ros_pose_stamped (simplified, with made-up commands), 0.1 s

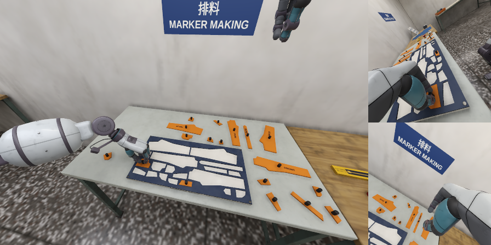R 679 -158 580, 0 0 -100, 100 0 0, 13, tips 21 34 153, 23 82 155, 8 54 93. L 551 302 42, 1 -6 -100, -19 98 -6, 1, tips 21 -41 153, 24 -70 155, 9 -55 82. Base. Camera 220 17 604, 76 15 -63, 20 -98 0
right_pose: {position: {x: 0.6791, y: -0.1575, z: 0.5796}, orientation: {x: 0.707, y: 0.707, z: 0.001, w: 0.000}}
right_gripper: {position: 0.0132}
right_thumb: {thumb_x: 0.0214, thumb_y: 0.0344, thumb_z: 0.1533}
right_index: {index_x: 0.0232, index_y: 0.0816, index_z: 0.1551}
right_middle: {middle_x: 0.0085, middle_y: 0.0544, middle_z: 0.0926}
left_pose: {position: {x: 0.5513, y: 0.3022, z: 0.0424}, orientation: {x: -0.098, y: 0.995, z: -0.030, w: 0.004}}
left_gripper: {position: 0.0010}
left_thumb: {thumb_x: 0.0213, thumb_y: -0.0412, thumb_z: 0.1534}
left_index: {index_x: 0.0242, index_y: -0.0705, index_z: 0.1554}
left_middle: {middle_x: 0.0089, middle_y: -0.0547, middle_z: 0.0815}
base: {forward: 0.0000, left: 0.0000, turn_left: 0.000}

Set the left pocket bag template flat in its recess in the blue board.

right_pose: {position: {x: 0.6792, y: -0.1576, z: 0.5795}, orientation: {x: 0.707, y: 0.707, z: 0.001, w: 0.000}}
right_thumb: {thumb_x: 0.0212, thumb_y: 0.0345, thumb_z: 0.1534}
right_index: {index_x: 0.0230, index_y: 0.0809, index_z: 0.1546}
right_middle: {middle_x: 0.0084, middle_y: 0.0550, middle_z: 0.0932}
left_pose: {position: {x: 0.5514, y: 0.3022, z: 0.0421}, orientation: {x: -0.098, y: 0.995, z: -0.030, w: 0.005}}
left_gripper: {position: 0.0040}
left_thumb: {thumb_x: 0.0212, thumb_y: -0.0392, thumb_z: 0.1536}
left_index: {index_x: 0.0242, index_y: -0.0731, index_z: 0.1557}
base: {forward: -0.0001, left: 0.0000, turn_left: 0.000}
